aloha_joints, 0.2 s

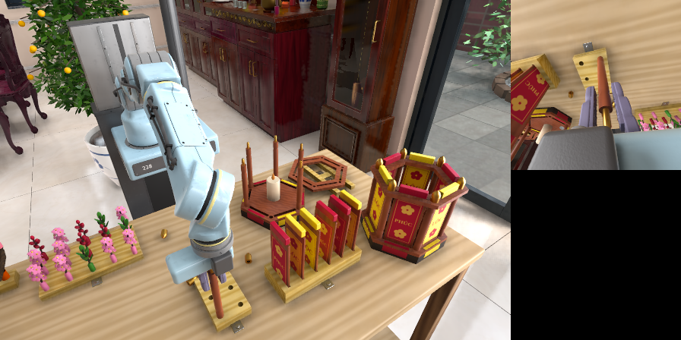R joints 2 64 -3 48 -20 80 -27, 756 -40 140, 0 0 -100, -1 -100 0, 21. Torso joints 524. Camera 1103 -141 615, -72 39 -57, 50 87 -4
[0.036, 1.119, -0.058, 0.841, -0.341, 1.397, -0.473, 0.29, 0.524]

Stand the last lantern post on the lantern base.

[0.039, 1.125, -0.057, 0.843, -0.338, 1.385, -0.471, 0.29, 0.524]
